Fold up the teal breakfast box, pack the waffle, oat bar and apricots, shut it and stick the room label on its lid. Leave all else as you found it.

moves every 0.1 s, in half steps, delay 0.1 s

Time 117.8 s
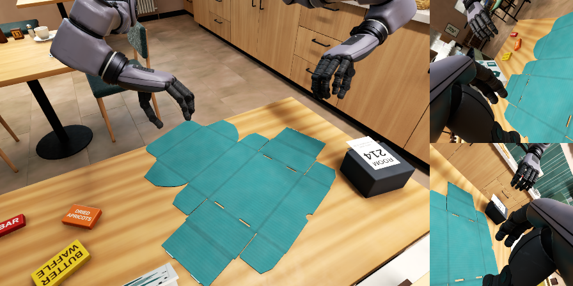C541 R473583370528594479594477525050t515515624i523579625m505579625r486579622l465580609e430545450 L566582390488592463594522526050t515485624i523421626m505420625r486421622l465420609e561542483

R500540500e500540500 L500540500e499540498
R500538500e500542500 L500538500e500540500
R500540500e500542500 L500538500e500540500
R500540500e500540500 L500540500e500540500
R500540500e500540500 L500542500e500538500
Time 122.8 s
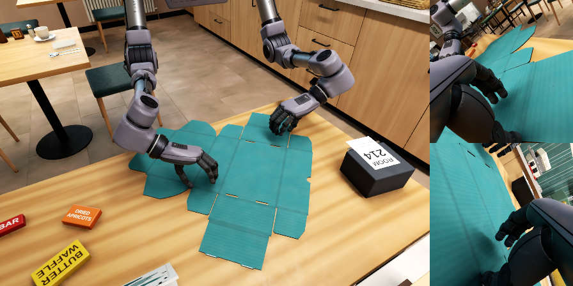C541 R484635369531589468594476525047t517518624i523579625m505579625r486579622l465580609e437585455 L549634426473596492593528524051t516486625i523421626m505420625r486421622l465420609e555599507

R514506506499500498500t500499500 L454508564t501499500
R516506506t500499500 L456508563
R514506506t501499500 L457506559
R512506507 L454506555t502502500
R510506505 L450506550
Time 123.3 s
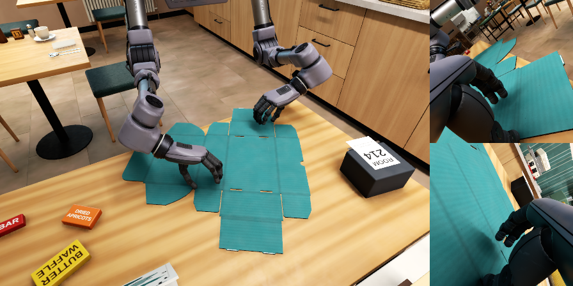C541 R487635370532589467594476525049t515515624i523579625m505579625r486579622l465580609e439585455 L537634441473596492593528524048t515484624i523421626m505420625r486421622l465420609e547607522

R512506505499500498500 L451506546
R511506503 L454506541t502502501
R511506503499500498500 L458506535t502502501
R513506500499500498500t502501501 L461506530
R515506500498502499500 L466508527
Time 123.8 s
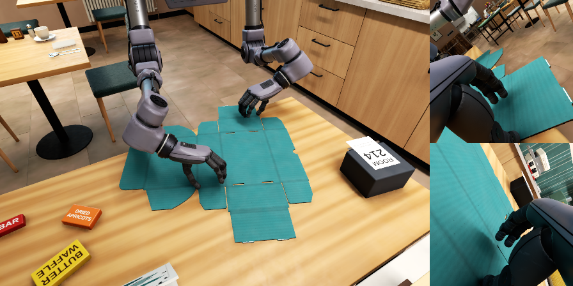C541 R490635369532588466594476525050t515514624i523579625m505579625r486579622l465580609e440585455 L525634451473596492593529524049t515485624i523421626m505420625r486421622l465420609e535611531

R515508500 L471508523t502502500
R513508502499500498500 L475508520
L482508516
hold
Rt502502500 Lt504500501
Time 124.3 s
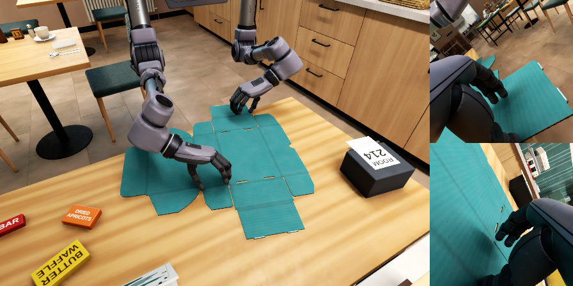C541 R493635368532587463594477525051t515514625i523579625m505579625r486579622l465580609e442584455 L519634455473596492593528524051t514487624i523421626m505420625r486421622l465420609e526611534

hold
R501502510 L499502502
R496478530506498498500 L509478487501498502500t505500500
R489452555513496500500 L524456468498498501500t504499500
R481456583517496501500t500501500 L543460439496498499500t499499500
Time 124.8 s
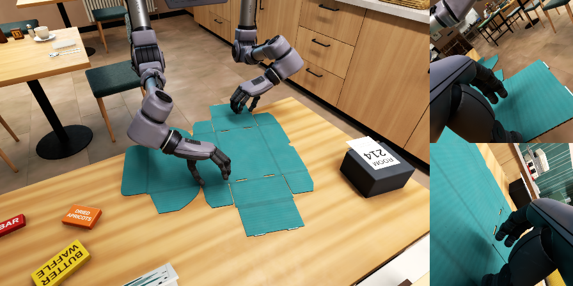C541 R492631373532588466594476525050t516515625i523579625m505579625r486579622l465580609e442587457 L520631453472596492593529524051t518487625i523421626m505420625r486421622l465420609e526611532

R475480599521494502500t499500500 L555484419493498498500t497499500
R473496612523494501500t499499500 L557496412493496496500
R473498612524494503500 L557498412493496496500
R471498613524492503500 L559498410491498497500
R472496610524492503500 L561498411490498495500
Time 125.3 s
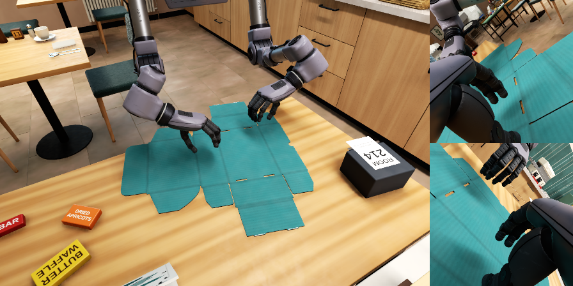C541 R485627401531594484593474525050t516515625i523579625m505579625r486579622l465580609e436601475 L535627431475596486593528525050t515486625i523421626m505420625r486421622l465420609e542606515

R471496613526492503500 L561498411490496495500
R471502613526494503500 L557502412490496495500
R474522597521494502500 L549522425493498496500
R481542577518494503500 L537542443494498495500
R488542545 L522544468
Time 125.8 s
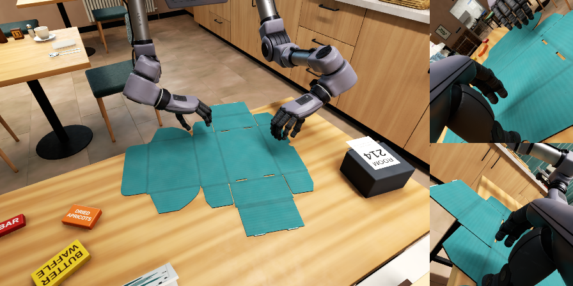C541 R478629429529596504592471525050t516514625i523579625m505579625r486579622l465580609e429609493 L549630409478595479593527524050t515486625i523421626m505420625r486421622l465420609e553594497

R496530516 L507532489
R505516490502500499500 L491518498
R512506478 L480508497
R517506472t497499500 L474508497501500502500
R515504473t496498500 L475508501
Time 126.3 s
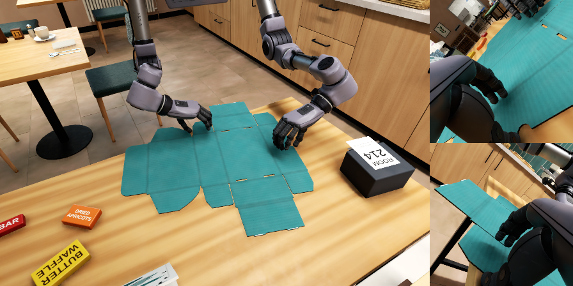C541 R479634430528596507593471525048t518516625i523579625m505579625r486579622l465580609e429609495 L550634406480595478593526525051t515487625i523421626m505420625r486421622l465420609e553591493

R501504481t495497500 L478508517507502504500t501498500
R484504488t496496500 L481508535514504506500
R474504489t495496500 L479508548517506509500
R471504488 L475508555519506509500t505496500
R466504485t497495500 L471506563515504508500
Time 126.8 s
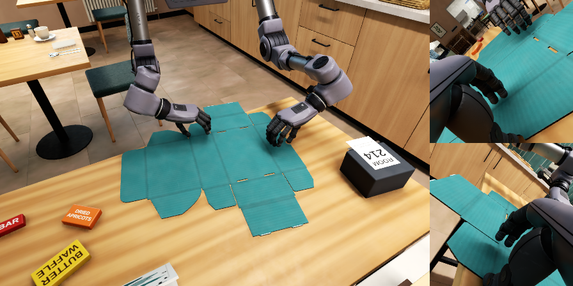C541 R477634425528596508592471525047t514517624i523579625m505579625r486579622l465580609e428608491 L545634412476596487593527524050t513486624i523421626m505420625r486421622l465420609e551593495

R463504482 L465506565508502506500
R465504479t499494500 L460506568504502505500t503499500
R465504475t499494500 L456504569
R469504467t500493500 L454504564t503500500
R474504462 L455504559
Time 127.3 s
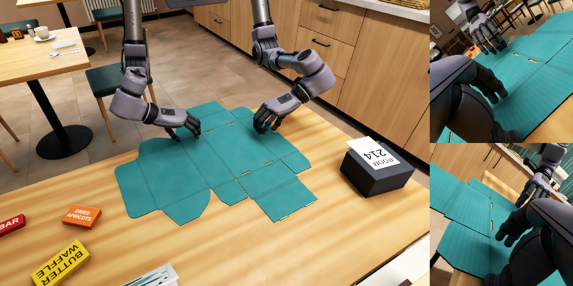C541 R469634419528596508592471525048t514516624i523579625m505579625r486579622l465580609e420606485 L536635429473596492593528524049t516484624i523421626m505420625r486421622l465420609e546602508

R483504457t499492500 L460504549
R493504454t499492500 L463504544t501501500
R500504452 L466504539
R505504455t497492501 L467504535t500502500
R508506456 L469504530t500502500
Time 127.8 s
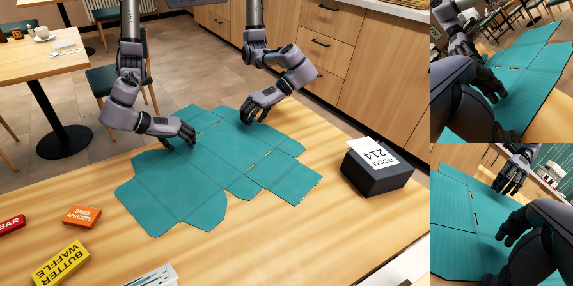C541 R466634408528596508592471525050t517515624i523579625m505579625r486579622l465580609e419601475 L526635441472596492593529524048t516484624i523421626m505420625r486421622l465420609e536608520

R508506462 L470504526t500503500
R507508467498500501500t495493500 L473504521
R509508472t494492500 L476504518t500502501
R506508484 L487504512
Rt495493500 Lt501501501
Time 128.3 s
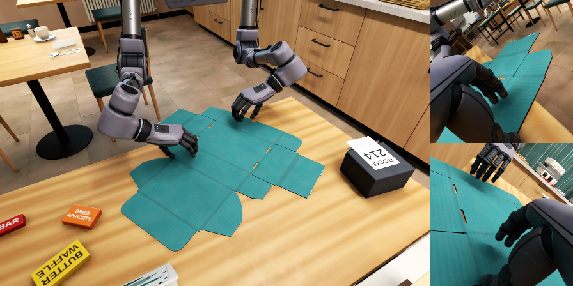C541 R468634399527596507593472525051t516514624i523579625m505579625r486579622l465580609e424596466 L520634445473596492593528524051t515487624i523421626m505420625r486421622l465420609e528609524

hold
Lt502500500
R497502505 L499502502
R490478524t495494500 L511478486498498501500
R479452548t497495500 L525452465494498500500t502500500
R468456576t502502500 L545458439491496497500t500499500
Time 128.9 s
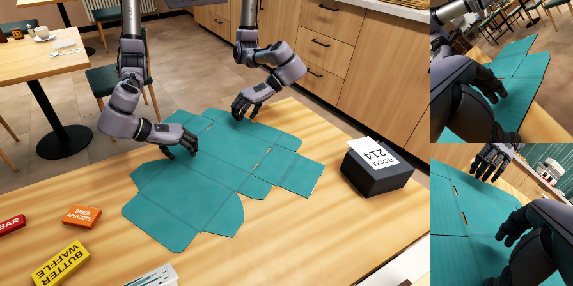C541 R468632400527596507593472525055t512509624i523579625m505579625r486579622l465580609e423596467 L520633445473596492593529524051t516487625i523421626m505420625r486421622l465420609e528609524

R463484594t504505500 L558484422488496495500t499499500
R467518593t503505500 L565498416486496496500
R473538577503500497500 L566498414486496494500
R485530542t501502500 L566498414485494492500
L564498412486494494500
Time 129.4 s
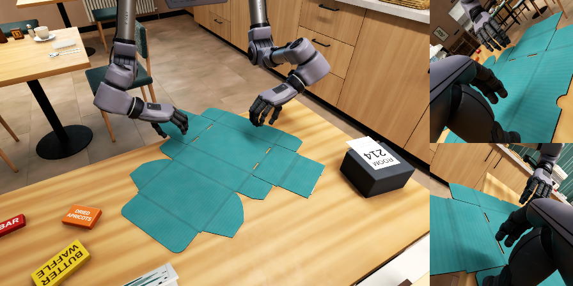C541 R459631422528596507593471525051t514513624i523579625m505579625r486579622l465580609e407605487 L535627424476595482593528524050t515486625i523421626m505420625r486421622l465420609e543603509

L566498412486496494500
L565502416485496492500
L556524427486496494500
R501502502 L540546446490496495500
R501512502 L523546470
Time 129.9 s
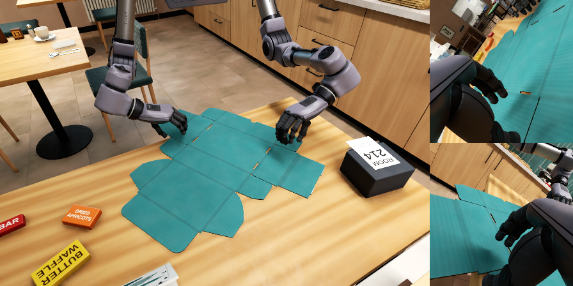C541 R459632423528596507592471524050t515514624i523579625m505579625r486579622l465580609e406605488 L552628402482593469593526524050t515486624i523421626m505420625r486421622l465420609e554591493

R500518500 L505530490
R507514502 L491516498
R515506502 L481508499
R522506504 L475508501
R524506503t499501500 L476506505502502501500
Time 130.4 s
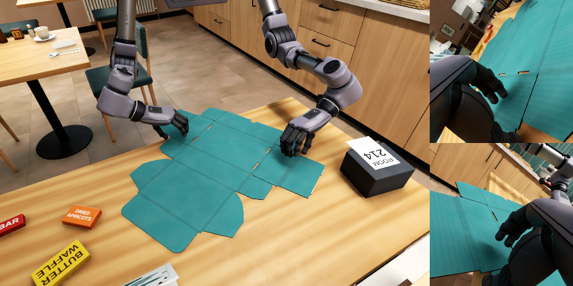C541 R460634423528596507593471524051t516513624i523579625m505579625r486579622l465580609e409605489 L554635397484593467594525525051t514487624i523421626m505420625r486421622l465420609e554587489

R512506497t499501500 L485506519507502504500
R501506489 L496506537512504507500t502499500
R495506483t497502500 L503506551517506508500t503499500
R493504477 L502504558521506508500
R492504471t496498500 L498504563524506510500t504500500
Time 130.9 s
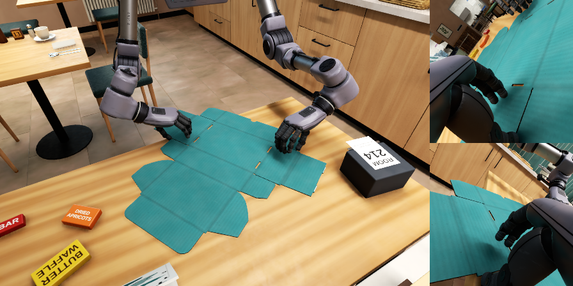C541 R462635421528596507593471524048t518516624i523579625m505579625r486579622l465580609e412605486 L551635403481595474594525524049t513485624i523421626m505420625r486421622l465420609e554590492

R494504464t496497500 L495504568524506512500
R498502459t496496500 L494506571519506509500
R504504451t496496500 L493506569512504507500
R510504443 L491506561508502506500
R516504435t496496501 L491504553
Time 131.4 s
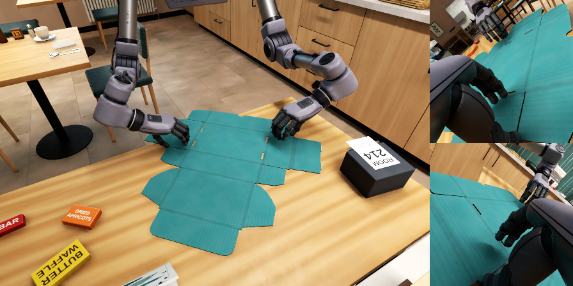C541 R461634411528596508593471524048t516516624i523579625m505579625r486579622l465580609e414601477 L551635421474596491593527524050t516486624i523421626m505420625r486421622l465420609e556596501

R526504426496500501500 L492504542t501500501
R531504422492500502500 L493504533
R538506422483504499500t497495500 L493504525t500501501
R538506424472508496500 L492504521t500502500
R538508430467508495500 L490506515t500503500
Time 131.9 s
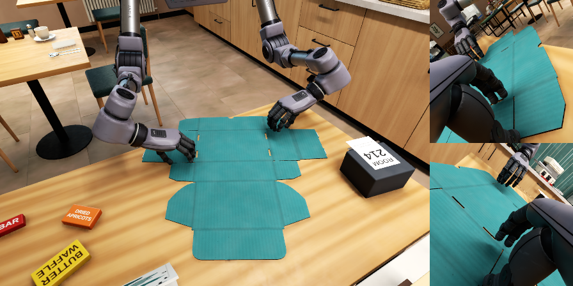C541 R468634391528596502593473525049t514515625i523579625m505579625r486579622l465580609e425591461 L549634430473596492593528525048t516483625i523421626m505420625r486421622l465420609e556601511

R538508437469508495500 L491506511501500502500
R535508444473508493500t499497500 L490506507t501503500
R528508454476506495500 L490506507
R515506475t501498500 Lt502503500
hold
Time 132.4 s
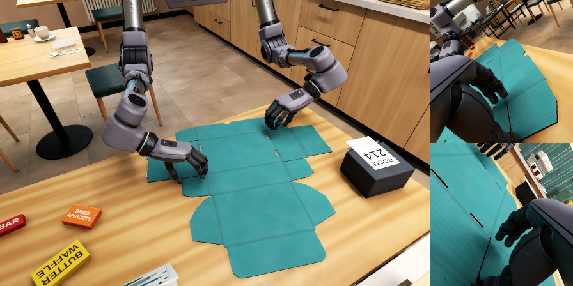C541 R477635374531592476594475525051t513513624i523579625m505579625r486579622l465580609e432586455 L547634432473596492593528525050t514486624i523421626m505420625r486421622l465420609e555602513

R500506500498500499500
Rt501499500
R499506502500500500500
Lt502501501
Rt501499501
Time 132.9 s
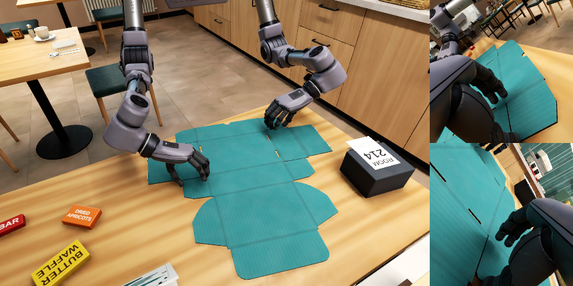C541 R478635372531591474594476525051t514513624i523579625m505579625r486579622l465580609e433586455 L547634432473596492593528524050t515486624i523421626m505420625r486421622l465420609e555602513

R499500502t502500501 L497502505
R499472502 L497474505
R499444502 L497444503
R500452500t500501500 L500454500t499499500
L499482498t499499499
R500500500t499501499
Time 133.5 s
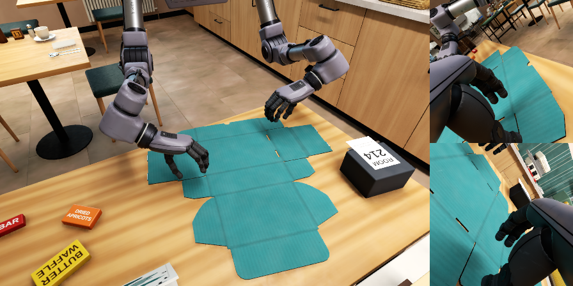C541 R478626373531591474594476525051t516513625i523579625m505579625r486579622l465580609e432587456 L547626433472596492593529525051t516487625i523421626m505420625r486421622l465420609e556602513

hold
L500500500
Lt499503501i500496501m500505498r500501500
Lt499510501i501488501m500518489r501515494l501506500
Lt500519500i502480500m500530471r503534477l506528492
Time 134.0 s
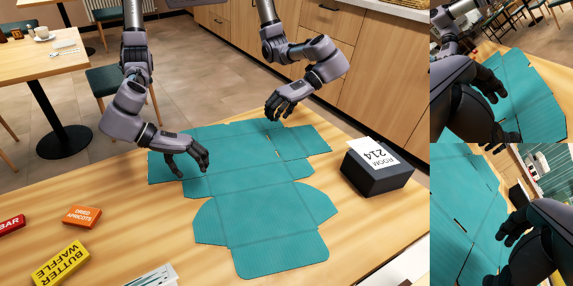C541 R478626373531591474594475525050t515514624i523579625m505579625r486579622l465580609e432586456 L546626433472596493593529525051t515487624i523420626m505422625r486421622l465420609e556602513

Lt500521498i502480498m500529458r502536457l508542471
Lt500516498i501487498m500515465r501522456l506532455
Lm500505480l502512463
Lm500501492r500499488l500501482
Lr500500495l500501494
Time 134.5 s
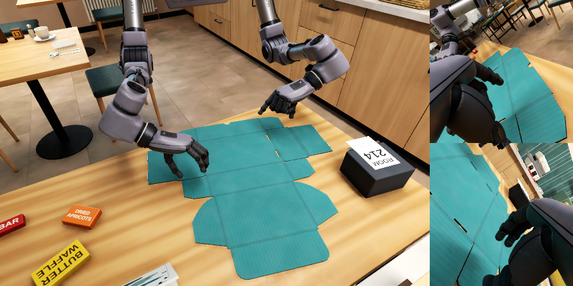C541 R478626373531591474594475525050t515514624i523579625m505579625r486579622l465580609e432586456 L546626433472596493593529525071t515512623i526395625m505456578r489461572l473463567e556602513

Lr500500497l500500496
Rt500497501i500504501m500495498r500499500 Lr500500498
Rt500489502i501512502m500479488r501485494l501494500 Ll500499499
Rt500481501i502518501m500467469r503466476l505474492
Rt501479498i502519498m500472460r502464457l508459472
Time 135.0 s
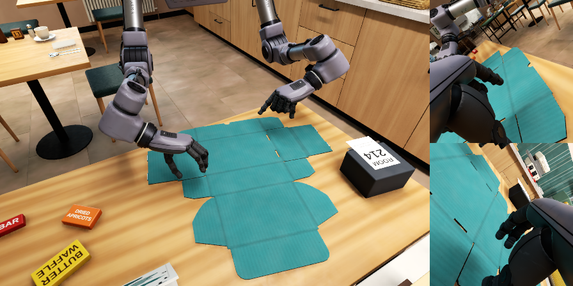C541 R478626373531591474594475525053t515510625i524585627m505571622r487575621l465578609e432586456 L546626433472596493593529525071t515512623i526395625m505456575r489460566l473463559e556602513

Rt500485497i501513497m500486467r501478456l506467456
Rt500492498m500499482l502486461
Rm500499491
Ri500501500m500500495r500501495
Rr500501496l500500498
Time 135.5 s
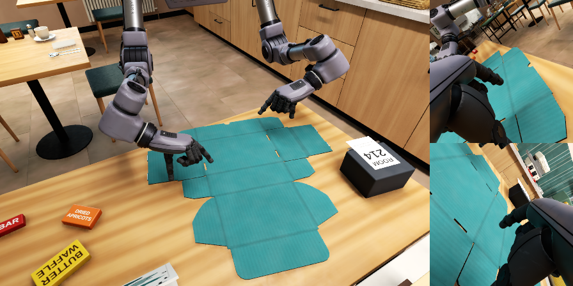C541 R478626373531591474594475525072t515488623i526605624m505544577r489539570l473537562e432586456 L546626433472596493593529525071t515512623i526395625m505456575r489460566l473462560e556602513

R498498507502500499500t500501500i499493501m500500499l500500499 L504498505501500498500t501499501i500502501
R482488539509498502500t500505501i499489501 L520482532502500487500t500495501i499505501
R465480573518496503500t500508501i499488501 L533468555506500477500t500492501i499508501
R459484595523496506500t500510501i499490498 L524478547506500484500t500490501i499509500
R459490600523494508500t500510500i499490493 L509492518t500489501i499509500
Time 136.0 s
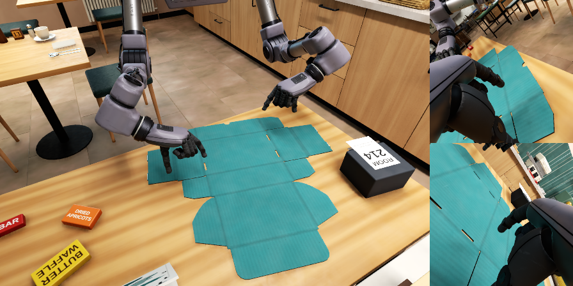C541 R474624381530593480594475525061t515493624i525594626m505544574r489540566l473537560e428591460 L550622439481598494595520525064t515508624i525401626m505456575r489460566l473462560e558603517

R460492599522494510500t500510496i499490489 Li499510495
R461494601522494512500t500510491i499491487 Lt500496499i499510491
R464494604521494515500t500510487i499491491 Lt500498496i499510487
R466494598519492513500t500510488i499491496 Lt500495492i499509489
R478496561513494509500t500510493i499491499 Lt500492488i499509493
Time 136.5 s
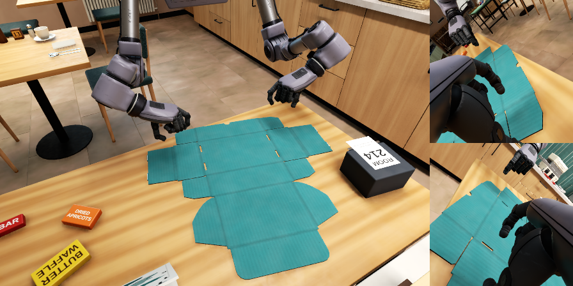C541 R463622408521598499595480525035t515510616i524577611m505544574r489540566l473537560e418601475 L552621441483598496595518525043t515496624i524419617m505457575r489460566l473462560e559603518

Rt500511497i499495500 Lt500490486i499509497
Rt500503500i500498499 Lt500490491
Rt501509497i499489495m500500498r500500498l500500498 Lt500490496i499505500
Rt500501500i500499500m500500501r500500501l500500499 Li500501500
Rt500502500i500501501m500500501r500500501 Lt500495498i499508497m500500498r500500499l500500499
